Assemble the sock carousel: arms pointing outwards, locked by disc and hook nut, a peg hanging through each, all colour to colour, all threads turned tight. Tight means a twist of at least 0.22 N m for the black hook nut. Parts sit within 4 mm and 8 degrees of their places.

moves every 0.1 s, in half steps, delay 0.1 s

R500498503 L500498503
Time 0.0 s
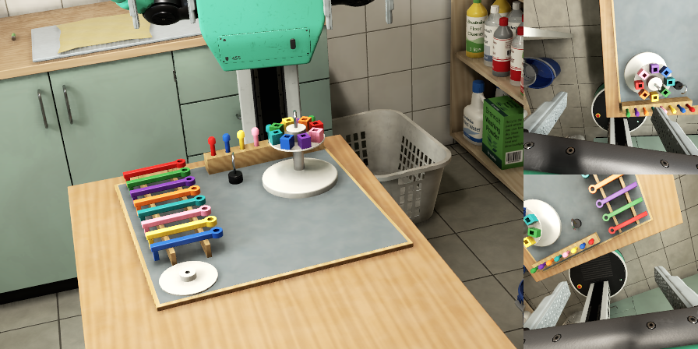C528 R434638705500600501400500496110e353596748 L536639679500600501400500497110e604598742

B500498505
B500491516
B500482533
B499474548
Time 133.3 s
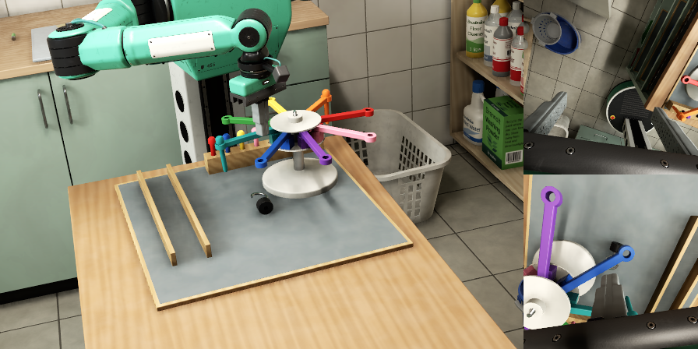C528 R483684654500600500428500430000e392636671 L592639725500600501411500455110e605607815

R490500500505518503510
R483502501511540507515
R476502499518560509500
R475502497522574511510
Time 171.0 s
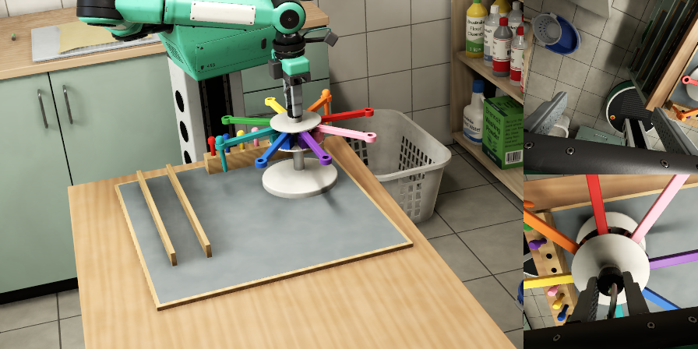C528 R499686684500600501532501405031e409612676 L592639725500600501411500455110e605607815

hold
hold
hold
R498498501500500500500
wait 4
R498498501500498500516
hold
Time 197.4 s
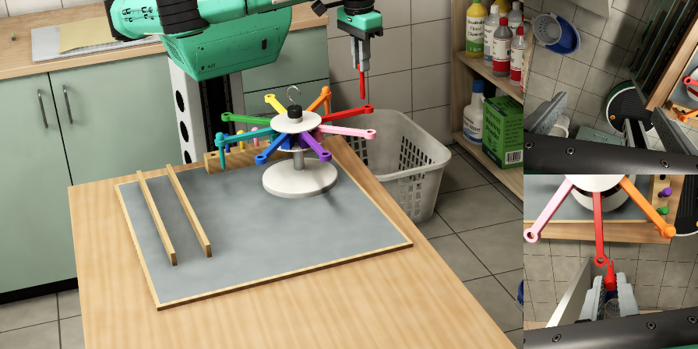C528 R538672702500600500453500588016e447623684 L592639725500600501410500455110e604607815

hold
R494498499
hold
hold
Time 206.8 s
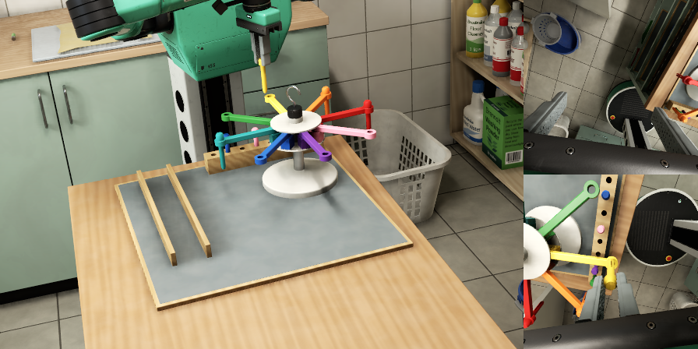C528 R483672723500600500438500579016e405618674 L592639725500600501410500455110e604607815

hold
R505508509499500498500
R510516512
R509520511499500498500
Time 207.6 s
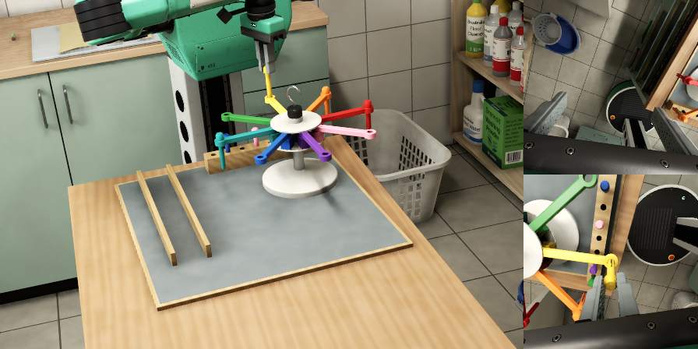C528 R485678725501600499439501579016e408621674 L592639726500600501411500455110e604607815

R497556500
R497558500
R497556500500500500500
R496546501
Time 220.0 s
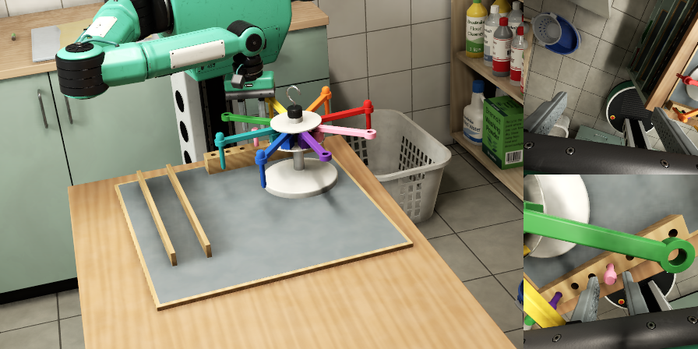C528 R475708713500600500400500504030e393646670 L592639725500600501411500455110e604607815

R498510501
R498502501500500500474
hold
hold
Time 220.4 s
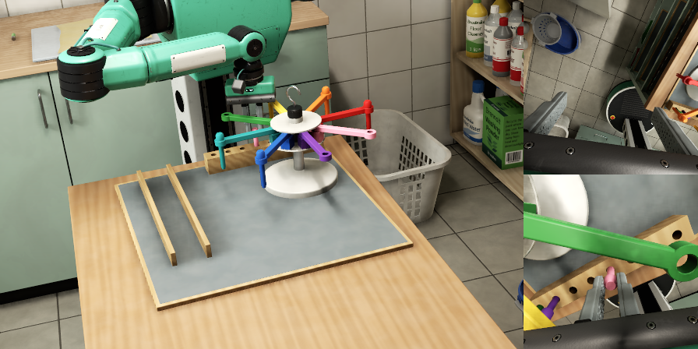C528 R475710713500600500400500504016e394648670 L592639725500600501411500455110e604607815

hold
R497494500
R498468501
R498436501
R500402500
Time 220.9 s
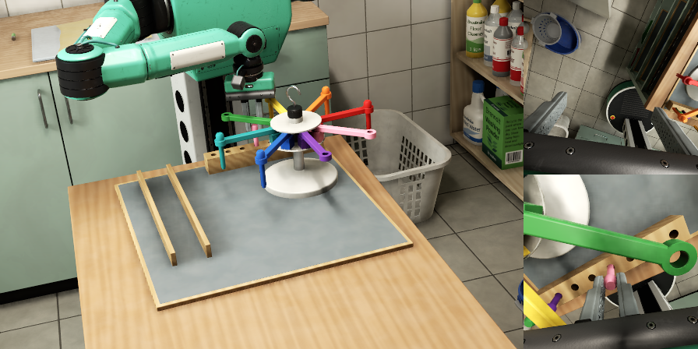C528 R475706713500600500400500504016e393647670 L592639725500600501411500455110e604607815

R506380495
R522374485e512430506
R536378474
R545382464
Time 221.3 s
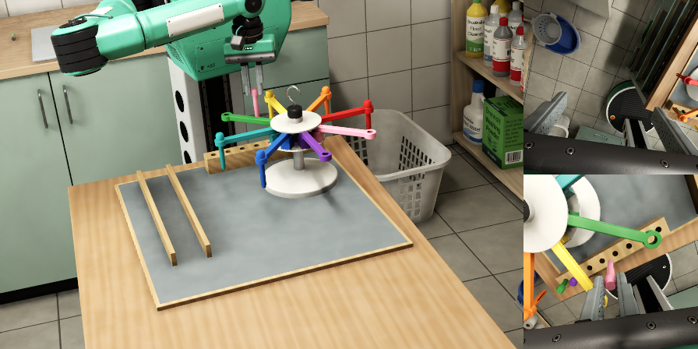C528 R478681710500600500400500504016e394634671 L591639725500600501411500455110e604607815

R550388460
R555392456
R559398452e546432519
R567412446e550428524
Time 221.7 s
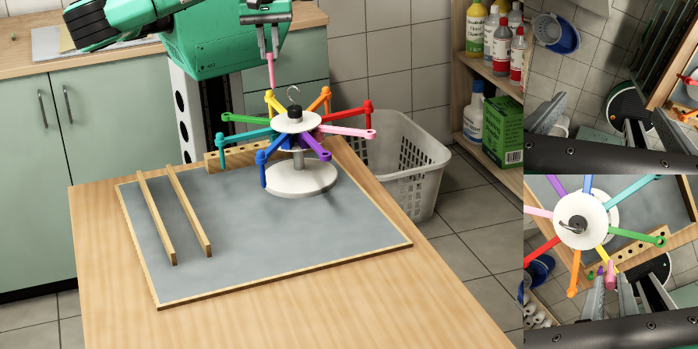C528 R490658701500600501400499504016e403623673 L592639725500600501411500455110e605607815

R575432440e560452521
R584470429e575486514
R591504422e583508510
R591536422e583524508
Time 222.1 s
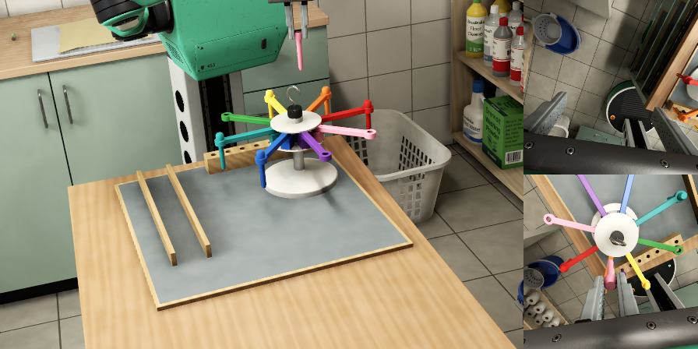C528 R507647688499600501400499504016e415612677 L592639726500600501411500455110e605607815

R588558427
R584570429
R581572432
R572568440
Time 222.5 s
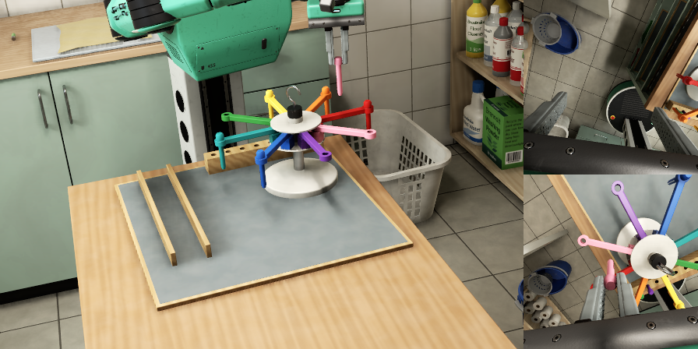C528 R526658672499600501400499504016e433618679 L592639725500600501411500455110e604607815

R560562450
R538550467
R516540485
R501522494
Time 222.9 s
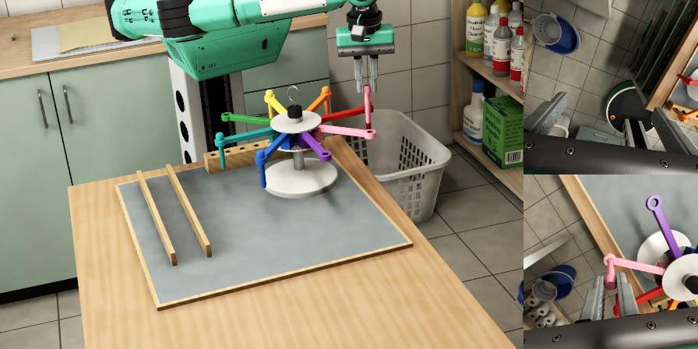C528 R538669663500600501400500504016e447625683 L592639725500600501411500455110e604607815

R497510500
hold
hold
hold
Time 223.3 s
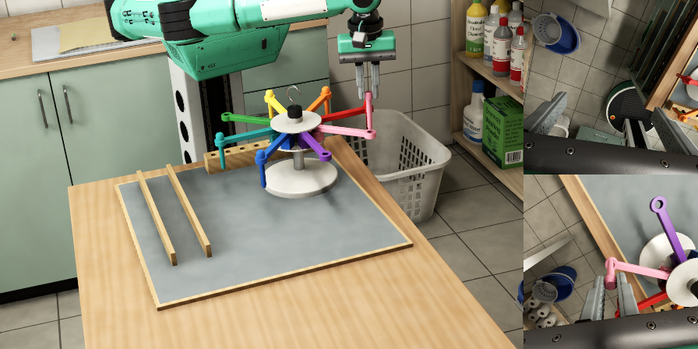C528 R538672662500600500400500504016e447627683 L592639725500600501410500455110e604607815

hold
R494498502
hold
hold
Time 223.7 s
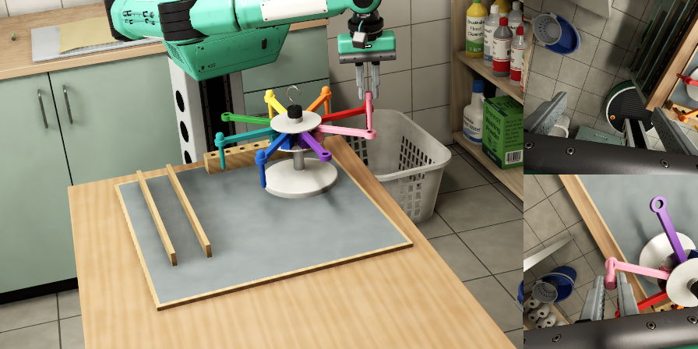C528 R538672662500600500400500504016e447627683 L592639725500600501411500455110e604607815

hold
R497506513
R496514521499500498500
R497518518
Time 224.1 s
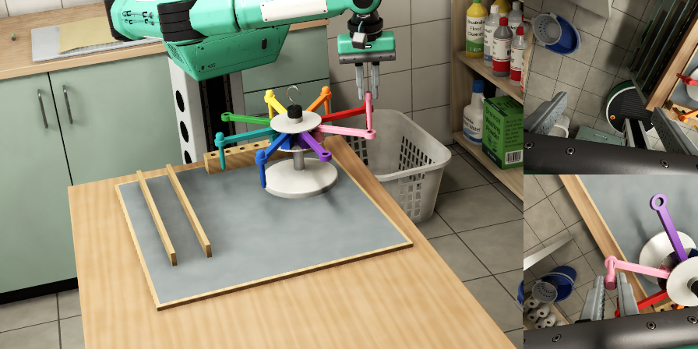C528 R538673664500600500400500504016e447627682 L592639725500600501411500455110e604607815

R496518508
R497528503
R497540500
R497552500
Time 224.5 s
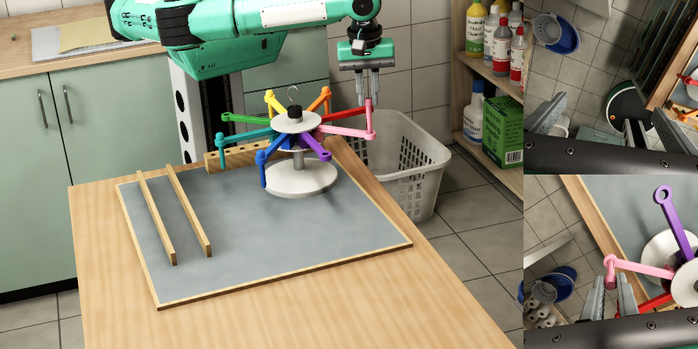C528 R538678666501600500400501504016e446629681 L592639726500600501411500455110e604607815

R497560500
R497560500
R496558501
R496548501
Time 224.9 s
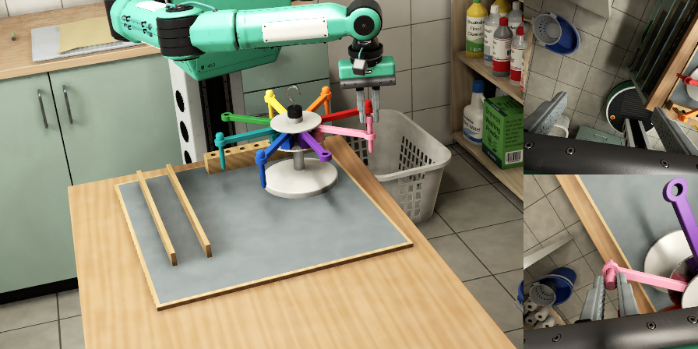C528 R538688665501600500400501504016e446634680 L592639726500600501411500455110e604607815

R496538501
hold
R494512499
hold
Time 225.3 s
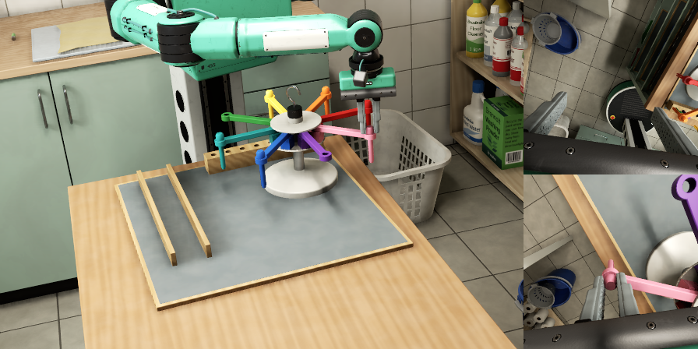C528 R538693665501600500400501504016e445638680 L592639726500600501411500455110e604607815

hold
R496504501
R496500501500500500514
R496500501
hold
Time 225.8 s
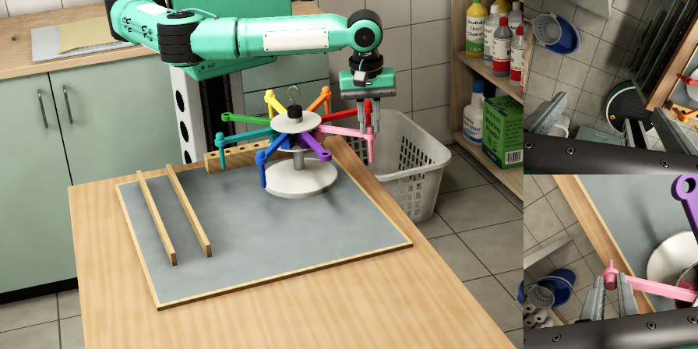C528 R538692665501600500400501504016e445637680 L592639725500600501410500455110e604607815

hold
hold
R496500501
hold
hold
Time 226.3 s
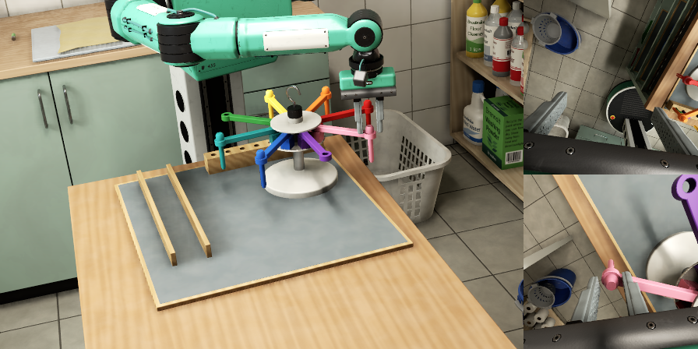C528 R538692665501600500400501504030e445637680 L592639726500600501411500455110e604607815

R493496501
R493474503
R490452510500504500500
R480450529500514500500
R465466549500526500500
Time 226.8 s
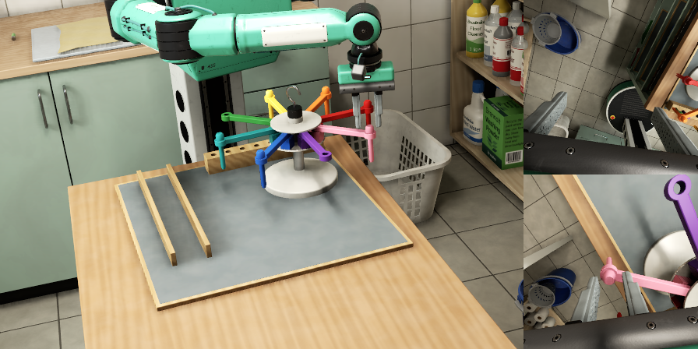C528 R537688666501600500400501505030e444635680 L592639725500600501410500455110e604607815

R448484573500540500500
R435496591501550502500e445482483
R428504605503554500500e443482484
R427506607502556499500
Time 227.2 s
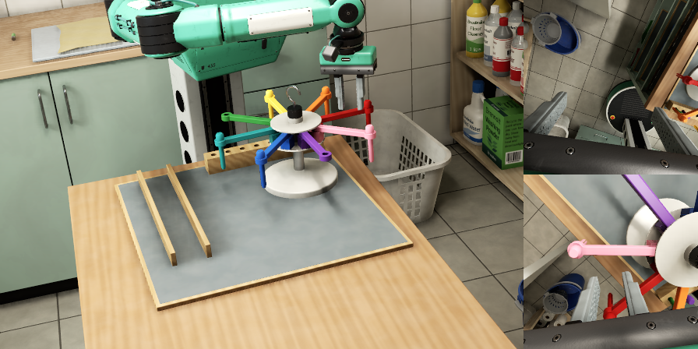C528 R528684680500600499405500531030e435630676 L592639725500600501410500455110e604607815

R426508609502558499500
R427506607503558500500
R429506603503554500500
R434510597503550500500e480482501
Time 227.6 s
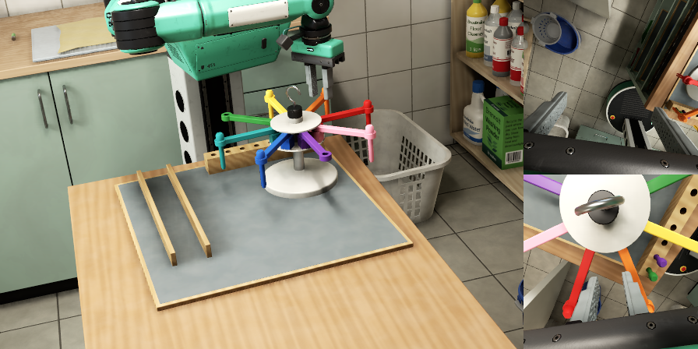C528 R513685702501600499426501567030e424627674 L592639726500600501411500455110e605607815

R446520579501542502500
R460536558501532502500
R476560534503518500500
R487576516502508499500
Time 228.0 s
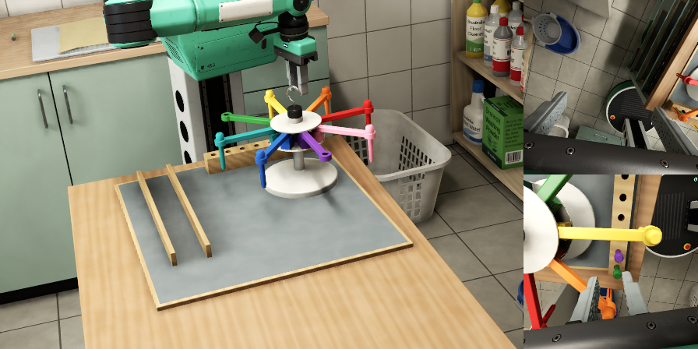C528 R501690719500600499449501586030e421624674 L592639726500600501410500455110e605607815

R492566506500504500500
R495544504
R497520503
hold
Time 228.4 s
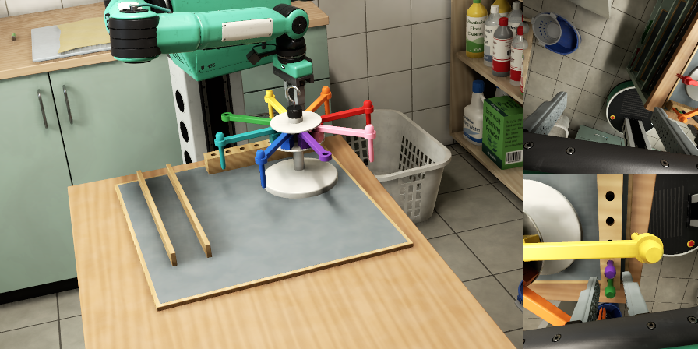C528 R500703721500600500453500588030e423632673 L592639725500600501410500455110e604607815

R498498501
hold
hold
hold
R497514500
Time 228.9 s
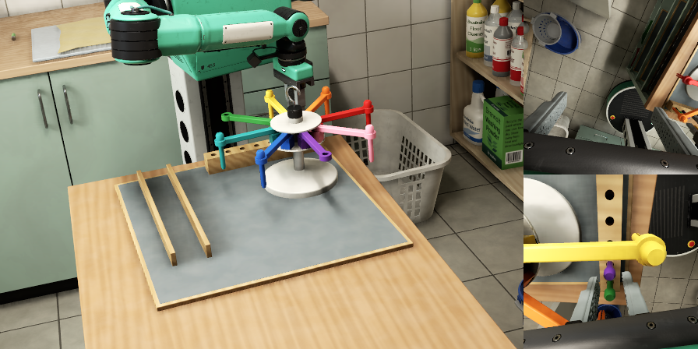C528 R500704721500600500453500588030e423632673 L592639725500600501411500455110e604607815

R497530500
R497530500
R497520500500500500496
R497510500
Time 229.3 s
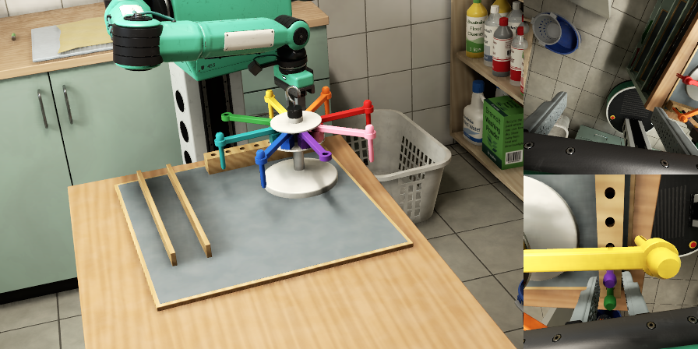C528 R500709721500600500453500588029e423635673 L592639725500600501411500455110e604607815

R498502501500500500474
hold
hold
hold
R497494500
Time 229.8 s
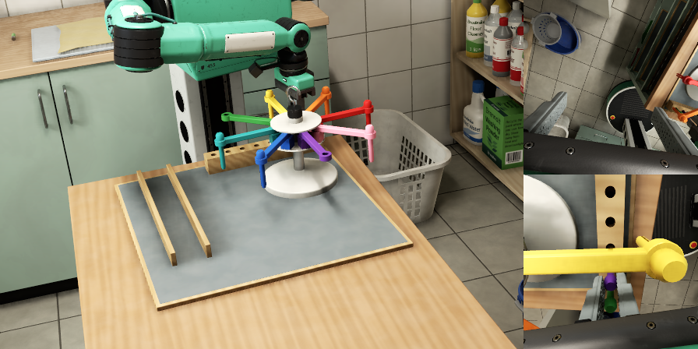C528 R500710721500600500453500588016e424636673 L592639725500600501410500455110e605607815

R497468500
R496438498
R498404491e485446507
R499384480e479438509
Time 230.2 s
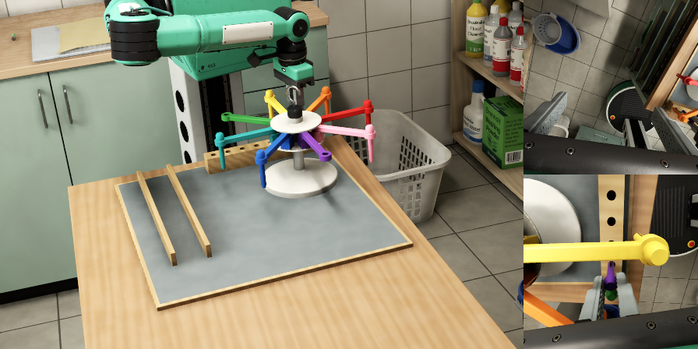C528 R500701720500600500453500588017e422633673 L592639725500600501411500455110e604607815

R502374465e472438510
R504380451
R505384442
R505386439
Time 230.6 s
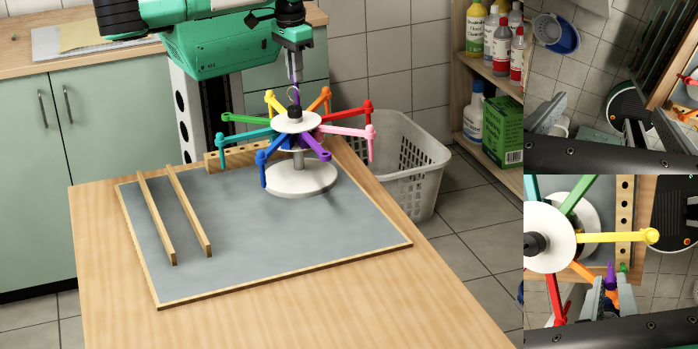C528 R501676712500600500453500588016e417620675 L592639726500600501411500455110e604607815

R507386438
R506390434
R507410423
R508432408e503482507
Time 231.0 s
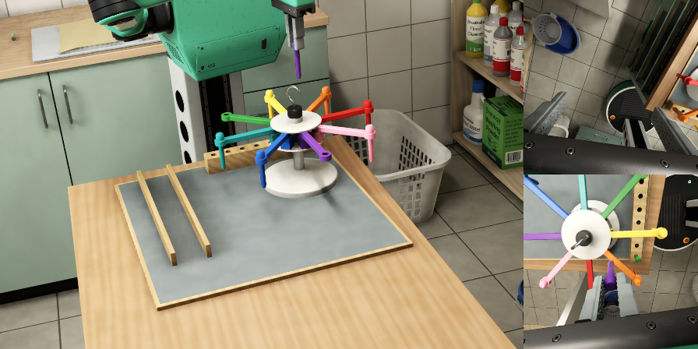C528 R503653698500600500453500588016e414612677 L592639726500600501411500455110e604607815

R512470393e508500501
R513502382e515514496
R513534379
R512554385
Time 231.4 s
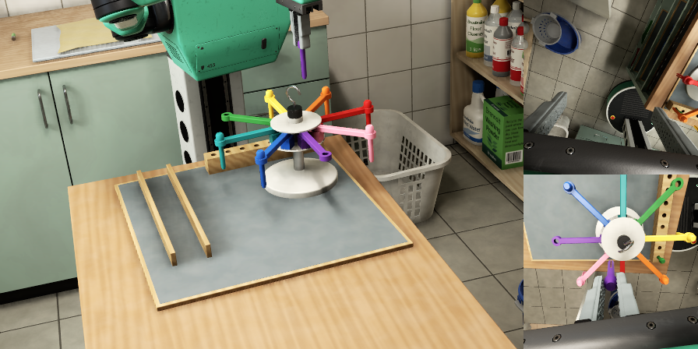C528 R506648675500600501453499588016e415611678 L592639725500600501411500455110e605607815

R512568390
R511572396
R510568407
R508560424
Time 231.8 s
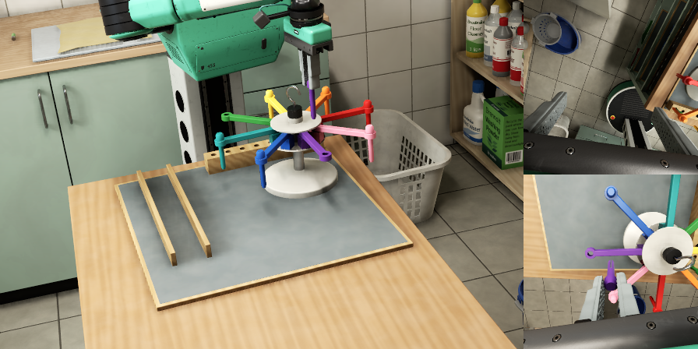C528 R509662652500600501453499588016e420619675 L592639725500600501411500455110e605607815

R504550451
R501538476
R499520496
R498508501
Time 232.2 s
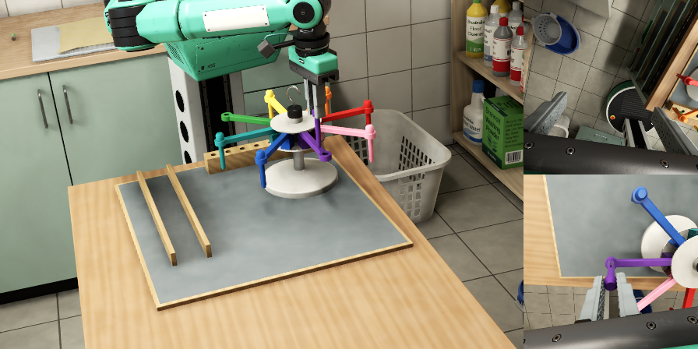C528 R511671642500600500453500588016e423625674 L592639725500600501411500455110e605607815

hold
hold
R508506507
R514514512499500498500
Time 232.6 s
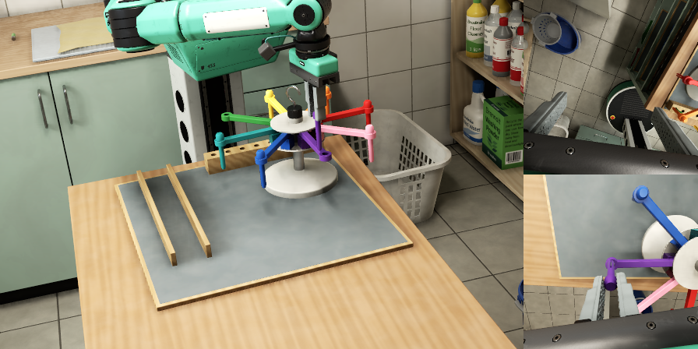C528 R511672642500600500453500588016e424626674 L592639725500600501411500455110e605607815

R510520510
R502520506
R498528501
R497538500
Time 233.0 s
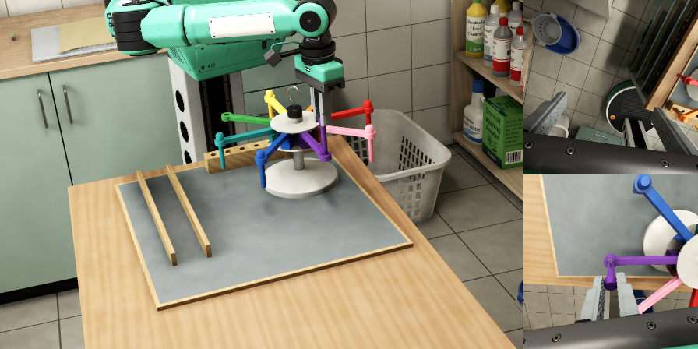C528 R513676644500600499453501588016e425628674 L592639725500600501411500455110e605607815

R496550501
R497558500
R497562500
R497558500
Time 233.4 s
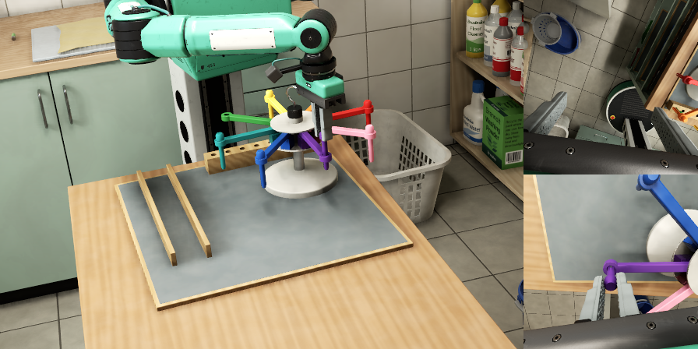C528 R513685644501600499453501588016e424632673 L592639726500600501411500455110e605607815

R496548501
R496536501
R496522501
hold
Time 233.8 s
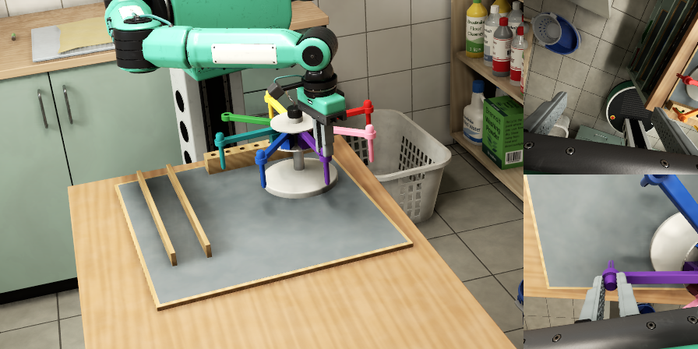C528 R513693644501600499453501588016e424636673 L592639726500600501410500455110e605607815

hold
R496504501
R496500501500500500514
hold
hold
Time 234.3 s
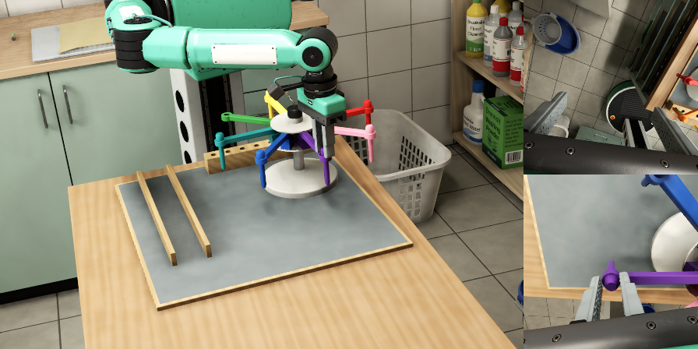C528 R514692644501600499453501588030e424636673 L592639725500600501411500455110e605607815

hold
R495496504
R495474507500496500500
R496446514500490500500
R495428535500470500500
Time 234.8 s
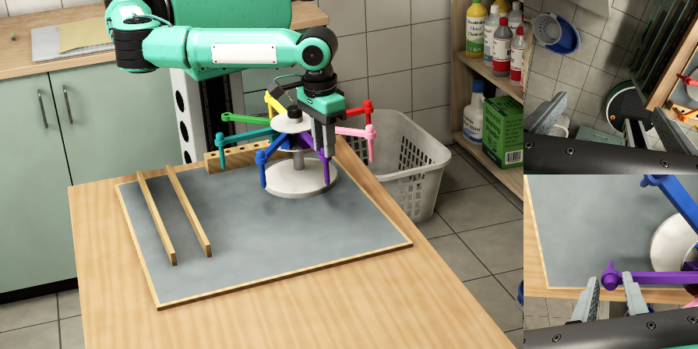C528 R513691644501600499452501588030e424636673 L592639725500600501411500455110e605607815

R492424557500448500497
R490426580500426500500e485460504
R490428596500412500500
R489434604500404503500
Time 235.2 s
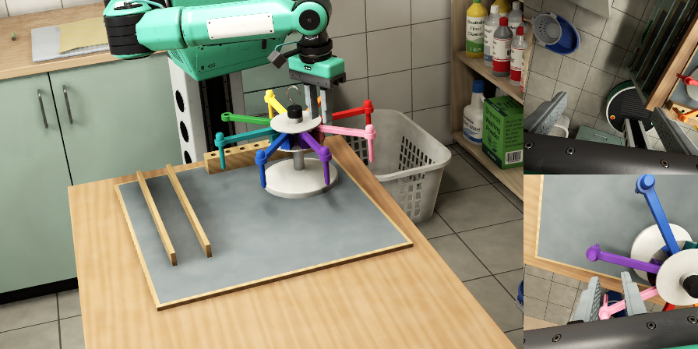C528 R512676655501600499425501566027e421628673 L592639726500600501411500455110e605607815

R490444606500400503500
R491466607501400502500
R490484608501400502497
R488498607501400502500
